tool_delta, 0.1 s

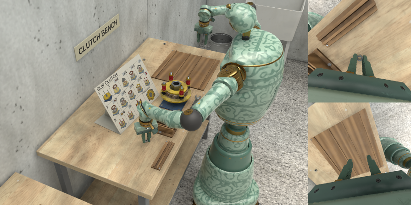R 317 1056 1946, 0 100 0, 81 0 -58, 43. L -48 1220 1187, 0 100 0, -95 0 -32, 16. Base. Camera 1273, 0 63 78, 100 1 0

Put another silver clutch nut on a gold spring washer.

R500500500 L475472468500500491484 B500500500
